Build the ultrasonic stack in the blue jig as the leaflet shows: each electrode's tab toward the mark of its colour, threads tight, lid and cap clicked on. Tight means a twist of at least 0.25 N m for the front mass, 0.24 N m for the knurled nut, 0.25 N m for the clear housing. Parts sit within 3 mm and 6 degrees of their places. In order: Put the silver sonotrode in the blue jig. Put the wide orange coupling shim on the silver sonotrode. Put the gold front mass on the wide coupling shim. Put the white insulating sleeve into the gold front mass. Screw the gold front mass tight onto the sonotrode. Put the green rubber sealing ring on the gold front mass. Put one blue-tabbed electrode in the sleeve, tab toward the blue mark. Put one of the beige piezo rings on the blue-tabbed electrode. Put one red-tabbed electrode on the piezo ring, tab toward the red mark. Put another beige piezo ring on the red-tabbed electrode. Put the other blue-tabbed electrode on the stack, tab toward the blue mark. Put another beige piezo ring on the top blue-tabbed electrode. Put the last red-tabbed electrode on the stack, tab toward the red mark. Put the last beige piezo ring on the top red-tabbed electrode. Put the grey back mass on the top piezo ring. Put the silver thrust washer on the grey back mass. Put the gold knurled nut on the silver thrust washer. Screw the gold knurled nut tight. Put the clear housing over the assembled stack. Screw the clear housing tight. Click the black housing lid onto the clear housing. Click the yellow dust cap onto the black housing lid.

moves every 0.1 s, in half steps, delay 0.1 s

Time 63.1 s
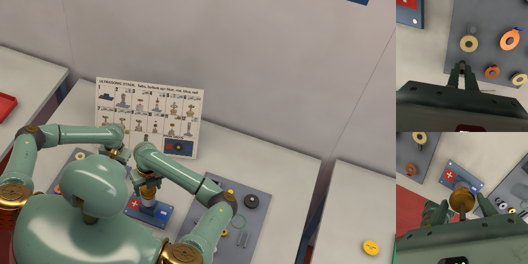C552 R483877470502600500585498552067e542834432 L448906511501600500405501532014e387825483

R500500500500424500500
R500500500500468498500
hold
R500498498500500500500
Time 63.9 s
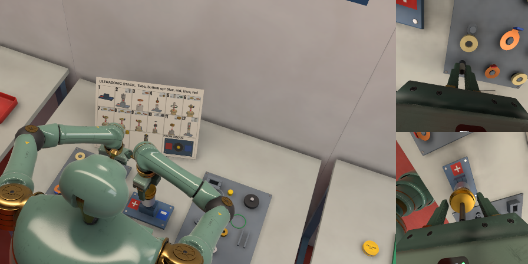C552 R483877470502600500546499589060e541837431 L448906511501600500405501532014e387825483

hold
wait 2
R500500498500542500500e502496500
R500500498500584500500
R498500498500602500500
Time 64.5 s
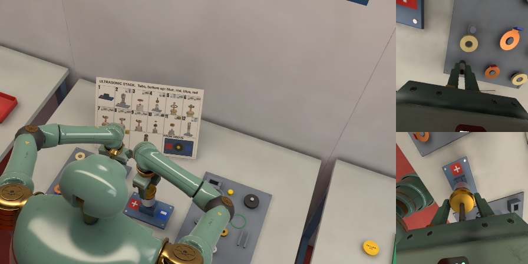C552 R483877470502600500555499584057e541837431 L448906511501600500405501532014e387825483

R498500498500602500500
R498500498500602500500e509478508
R498500498500602500500
R498500498500602500500
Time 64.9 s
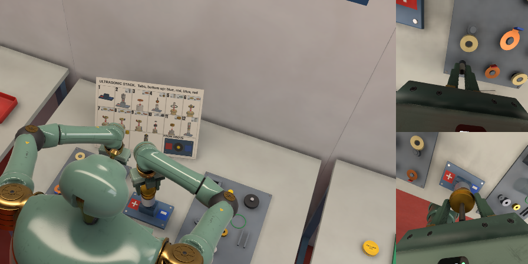C552 R483877470501600500597498525057e543832433 L448906511501600500405501532014e387825483

R498500498500602500500
R498500500500602500500e503480507
R498500500500602500500
R498500500500604500500
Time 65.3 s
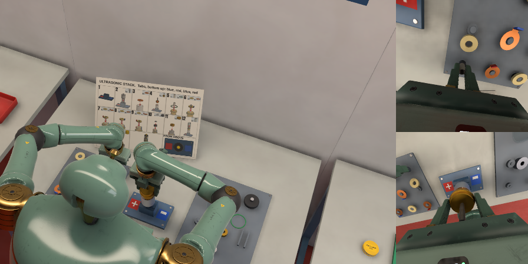C552 R483877470502600501588499453057e545827434 L448905511501600500405501532014e387825483

R500500498500604500500
R500500498500602500500e503480505
R500500500500602500500
R498500500500602500500
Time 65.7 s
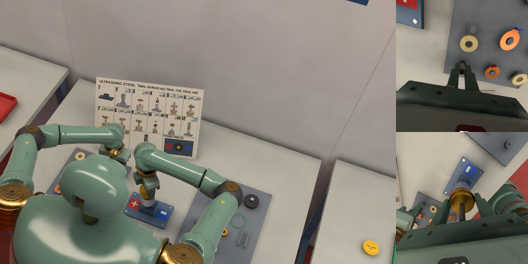C552 R483877470501600501534500406057e546822435 L448906511501600500405501532014e387825483

R498500500500600498500
R498500500500584500500
R500500500500566500500
R500500498500552500500
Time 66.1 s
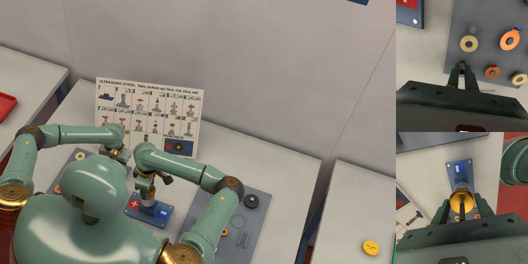C552 R483877470502600501466501406057e546817437 L448906511501600500405501532014e387825483

R498500498500542500500e498500502
R498500498500532500500
R498500500498524500500
R498500500498520500500
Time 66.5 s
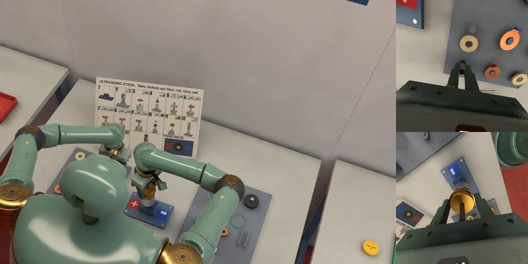C552 R483877470502600501438502421057e546815437 L448906511501600500405501532014e387825483

R498500500500520500500
R498500500500522502500
R498500500500520502500
R498500500500516502500
